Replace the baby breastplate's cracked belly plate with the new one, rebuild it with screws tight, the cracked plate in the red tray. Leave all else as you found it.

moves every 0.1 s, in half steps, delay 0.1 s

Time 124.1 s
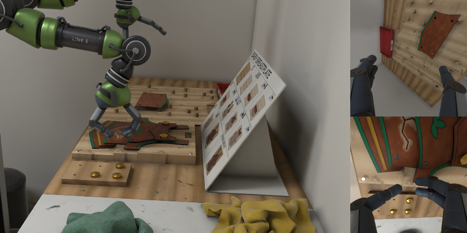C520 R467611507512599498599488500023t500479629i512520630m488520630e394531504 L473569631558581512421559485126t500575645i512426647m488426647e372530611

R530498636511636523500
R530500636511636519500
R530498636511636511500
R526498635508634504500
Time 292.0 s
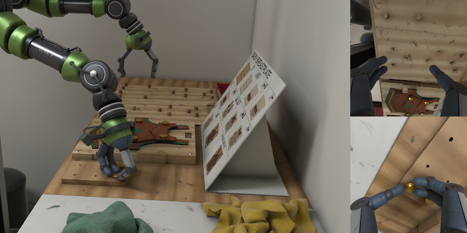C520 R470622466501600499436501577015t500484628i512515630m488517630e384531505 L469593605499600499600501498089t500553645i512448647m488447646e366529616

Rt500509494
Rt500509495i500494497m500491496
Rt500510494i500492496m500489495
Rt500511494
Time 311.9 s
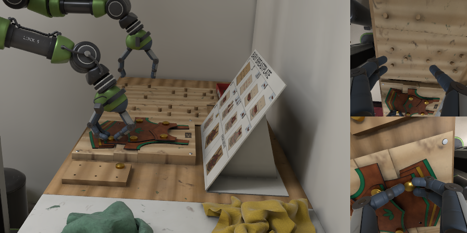C520 R459618513500600500402500521013t500484630i512514631m488515631e365528497 L469593605499600499600501498089t500553645i512448647m488447646e366529616

R498500500500582502500t500503498i500499499m500498499
R500500498498612500500t500507497i500498498m500497498
R500498498498634498500t500508497i500498498m500496498
R500498498498642498500t500506498m500497498
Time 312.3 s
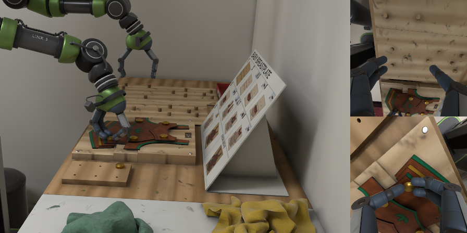C520 R459618513499600501436499577012t500485629i512513631m488515631e372529497 L469593605499600499600501498089t500553645i512448647m488447646e366529616

R500500498498646498500m500495498
R498500498498646500500t500505498i500496498
R498500498498646502500m500494497
R496500500500646502500
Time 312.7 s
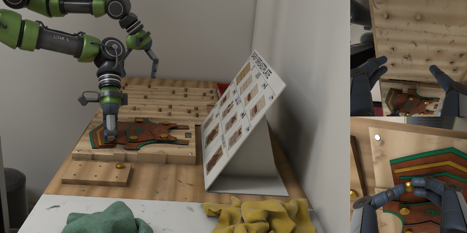C520 R459618513501600500503500600011t500486629i512513631m488516631e384531501 L469593605499600499600501498089t500553645i512448647m488447646e366529616

R498500500500646502500i500495497
R496500500502646502500
R496500500502646500500
R496502500504646498500
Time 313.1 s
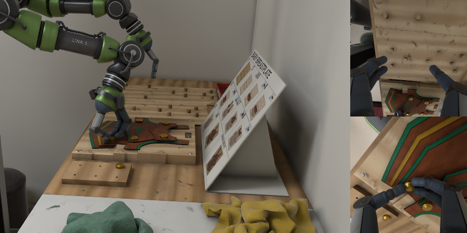C520 R459618513501600500577499564011t500487628i512513631m488516631e394531504 L469593605499600499600501498089t500553645i512448647m488447646e366529616

R496502500502646498500
R498502500502646502500
R498502500502646504500
R498502500502646504500
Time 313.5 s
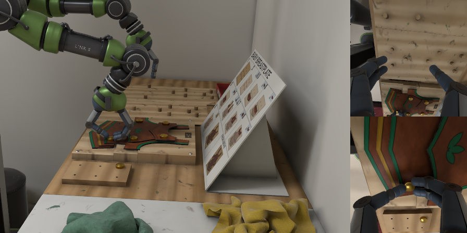C520 R459618514501600499597499476011t500487628i512513631m488516631e396531504 L469593605499600499600501498089t500553645i512448647m488447646e366529616

R498502498502646500500
R498502498502646500500
R496502500502646498500
R498502500502648498500
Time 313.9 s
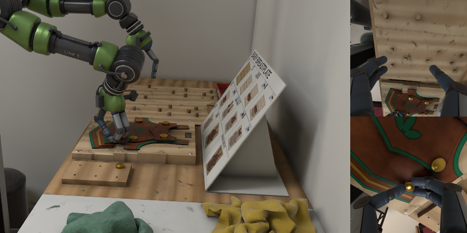C520 R459618514500600499548499412010t500487628i512513631m488516631e389531503 L469593605499600499600501498089t500553645i512448647m488447646e366529616

R498502500502648498500
R498502498502648498500
R496502498500648498500
R496502498500646498500
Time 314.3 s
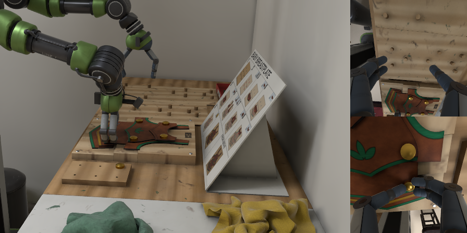C520 R460618514499600499477499403010t500487628i512513631m488515631e376530505 L469593605499600499600501498089t500553645i512448647m488447646e366529616

R496502498500636496500
R496502498500624496500
R496502498500600496500
R496502500500564496500
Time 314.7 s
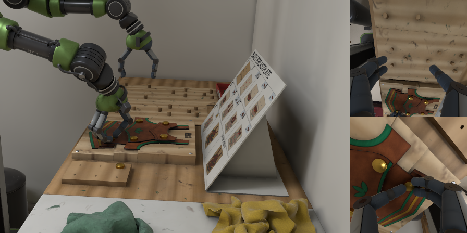C520 R460618513498600500418499443010t500487628i512513631m488515631e366528503 L469593605499600499600501498089t500553645i512448647m488447647e366529616

R496502500500532496500
hold
hold
hold
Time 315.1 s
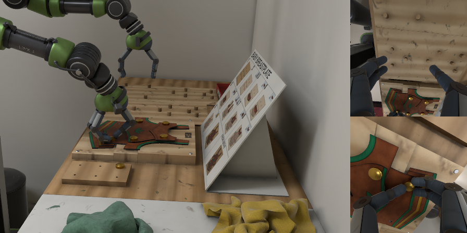C520 R460618514500600500411500455010t500487628i512513631m488515631e365528502 L469593605499600499600501498089t500553645i512448647m488447647e366529616

Rt500504499i500496498m500495498
R496500500500494500500t500502499i500498498m500497498
R496498500500478500500t500497501i500502499m500501499
R496496500500456500500t500493502i500506500m500504500
R498496500498422500500t500492502i500507500m500505500
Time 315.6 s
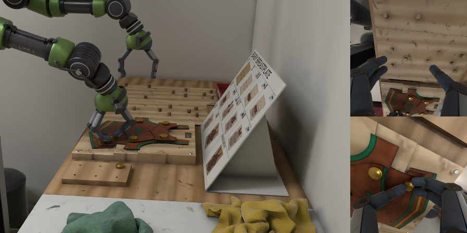C520 R459618514499600500414500449011t500486628i512514630m488515630e365528503 L469593605499600499600501498089t500553645i512448647m488447646e366530616

R500496500500392498500t500493502
R502496502500370498500t500495501
R500498502502358498500t500499500
R500498502502354500500
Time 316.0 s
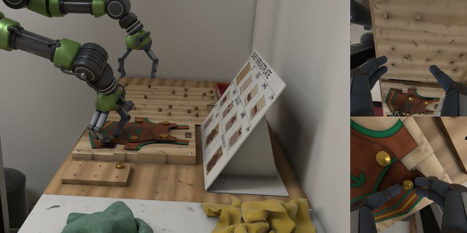C520 R459617514500600499468499405025t500478630i512520630m488520630e373530505 L469593605499600499600501498089t500553645i512448647m488447646e366530616

R500498500502354502500
R498498498500354502500t500501500
R496498498500354502500
R496498498500354502500
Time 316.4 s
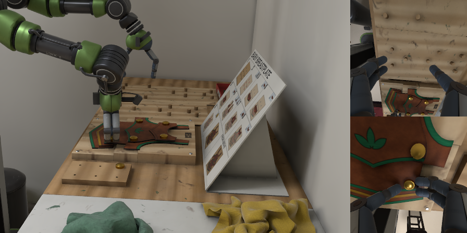C520 R459617514501600499540499408024t500479630i512520630m488520630e386531504 L469593605499600499600501498089t500553645i512448647m488447647e366529616

R496498498500354502500
R496498498498354498500
R496498498498354494500
R498498500498356496500
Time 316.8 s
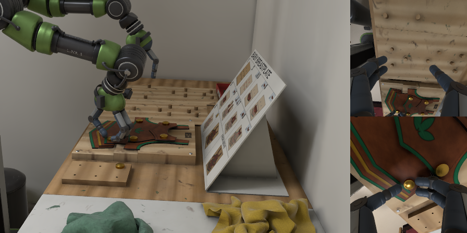C520 R459617513503600500598497479024t500479630i512520630m488520630e394531504 L469593605499600499600501498089t500553645i512448647m488447646e366529616

R498498500498356500500
R500498500496354504500
R500500498496354506500
R500500498496354504500
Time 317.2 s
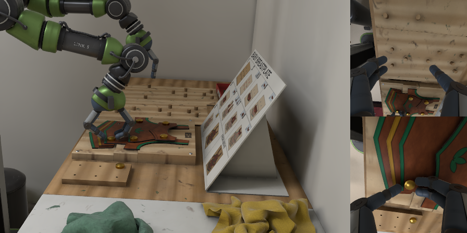C520 R459617513502600501586497550024t500479630i512520630m488520630e393531504 L469593605499600499600501498089t500553645i512448647m488447646e366529616

R498500498498354502500
R498498498498354500500
R498498500498354500500
R500498500498354500500
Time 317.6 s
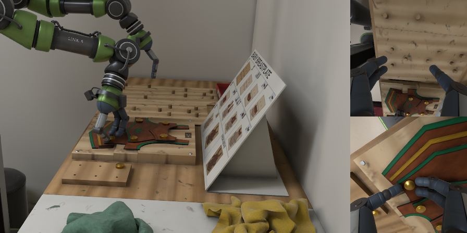C520 R459617513500600501510499600024t500479630i512520630m488520630e385531502 L469593605499600499600501498089t500553645i512448647m488447646e366529616

R500498500500354500500
R500498500500354498500
R498500500500356498500
R498502500500368498500
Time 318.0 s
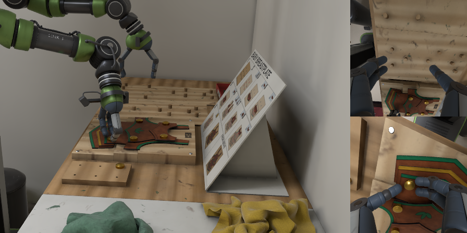C520 R459617513499600500440499580024t500479630i512520630m488520630e373529497 L469593605499600499600501498089t500553645i512448647m488447646e366529616

R496504500502380498500
R498504502502398498500
R500504500502432496500
hold
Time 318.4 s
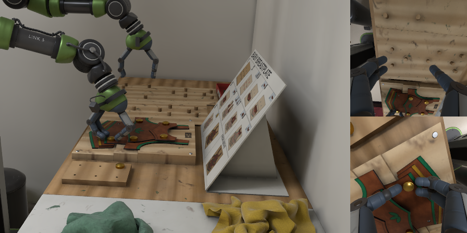C520 R459618513498600500403499525024t500479630i512520630m488520630e366528497 L469593605499600499600501498089t500553645i512448647m488447646e366529616

hold
R498500500500498500500
hold
hold
Rt500501500i500499500m500499500
